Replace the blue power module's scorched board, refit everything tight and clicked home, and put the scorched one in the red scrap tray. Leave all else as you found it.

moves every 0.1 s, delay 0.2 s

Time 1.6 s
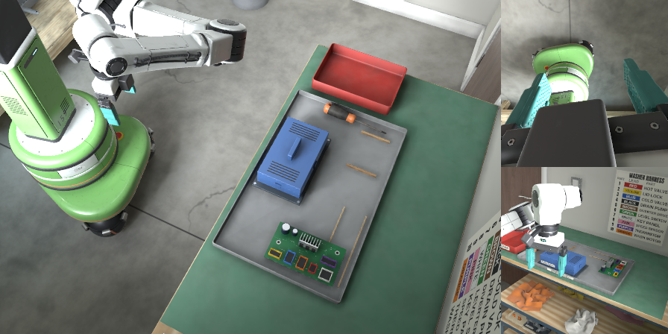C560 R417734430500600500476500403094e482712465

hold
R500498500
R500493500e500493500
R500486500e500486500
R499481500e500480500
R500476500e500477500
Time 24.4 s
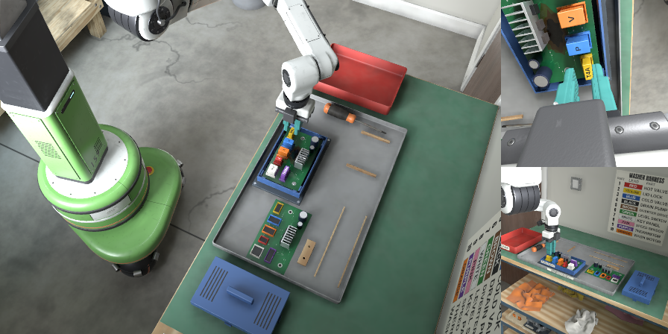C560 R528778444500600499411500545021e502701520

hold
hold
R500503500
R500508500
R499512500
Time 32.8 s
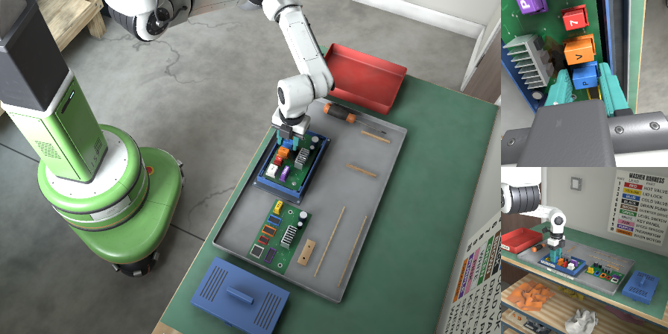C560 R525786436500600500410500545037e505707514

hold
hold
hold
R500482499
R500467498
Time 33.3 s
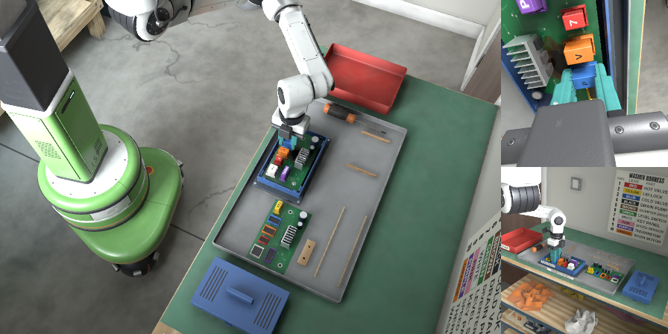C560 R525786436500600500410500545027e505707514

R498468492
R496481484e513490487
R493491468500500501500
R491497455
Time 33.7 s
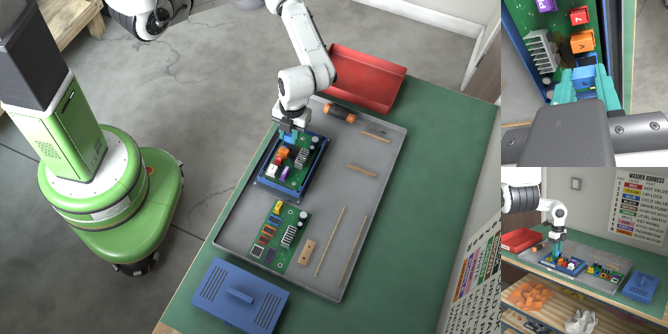C560 R524775434500600500410500545027e507702514

R489500448
R489500447
R490500448e521505450
R490500448
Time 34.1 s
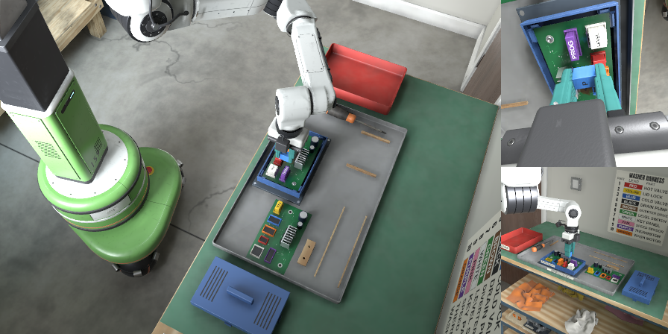C560 R521774416499600501410499545027e516704500

R489499448
R489500448499501500500
R491502453
R492505461
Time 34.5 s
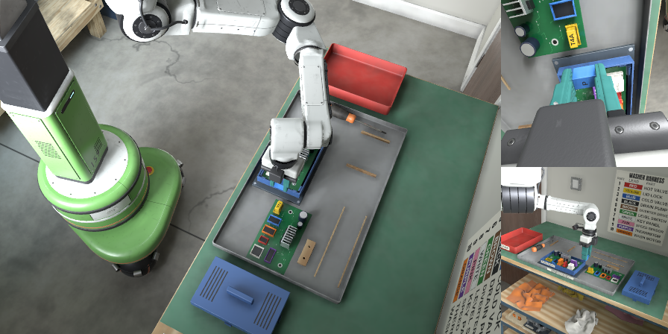C560 R516774393499600500410499545027e524707478

R495514476e500506475
R498524488
R499531496
R499531499
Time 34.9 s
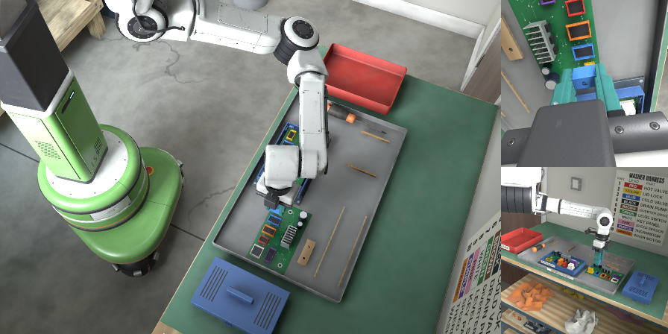C560 R514778380500600500411500545027e525710461

R500519500
R500507500
hold
hold
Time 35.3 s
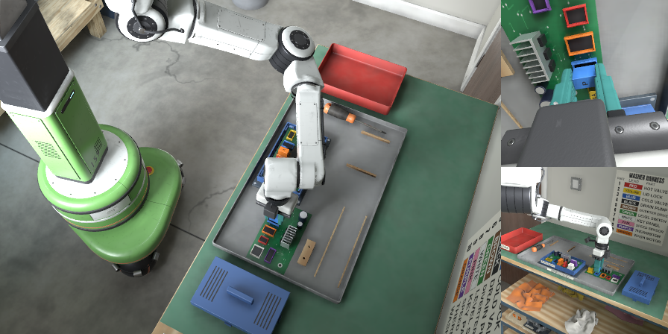C560 R514789379499600500411500545027e523716460

hold
R500500501
R500502501
R500505500
R500507500
R500505500
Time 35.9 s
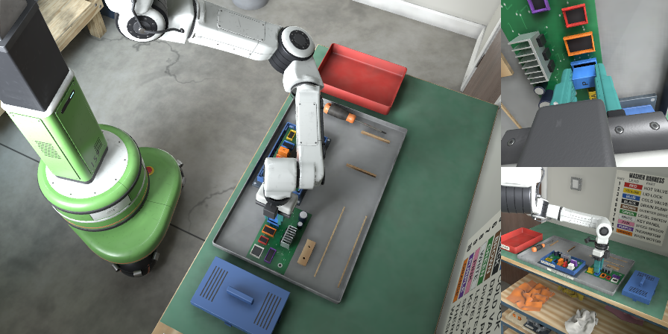C560 R513789379499600500411500545027e523716460

R500502500
hold
hold
hold
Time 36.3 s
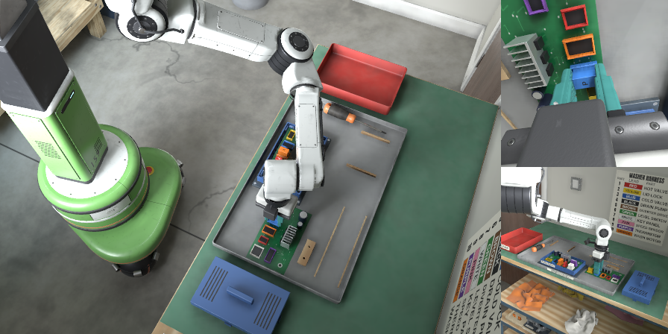C560 R513791379499600500411500545027e522717460

R500500500500500500514
R500500500500500500510
hold
hold
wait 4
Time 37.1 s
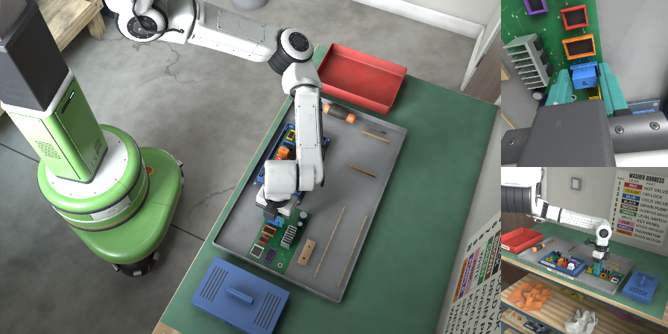C560 R513791379499600500411500545037e522717460

R500489500
R500470500e507483502
R500463503e508479505
R501470507
R503482520
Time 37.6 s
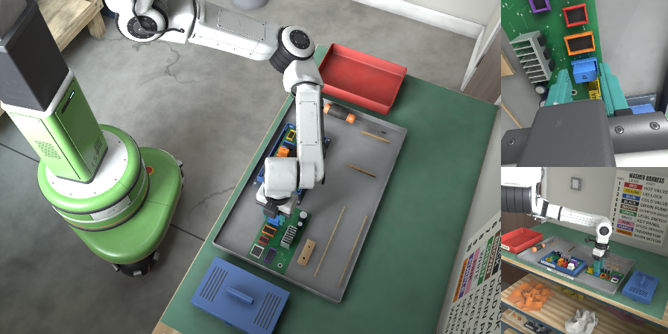C560 R514786379500600500411500545037e524714460

R506491538
R507497552e494493553
R508498557500499500500
R509499558
